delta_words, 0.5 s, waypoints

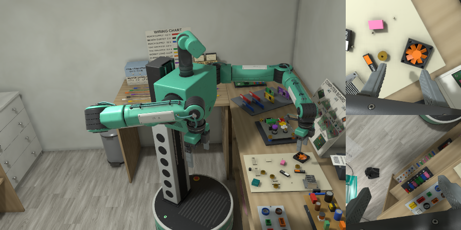R 21 726 899, 0 100 0, 56 0 83, 110. L 551 970 1204, -1 100 1, 73 0 69, 55. Base. Camera 1085, -6 51 86, 99 11 0

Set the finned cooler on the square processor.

R right 0 L left 20 down 35 near 161 ccw 8 B500500500
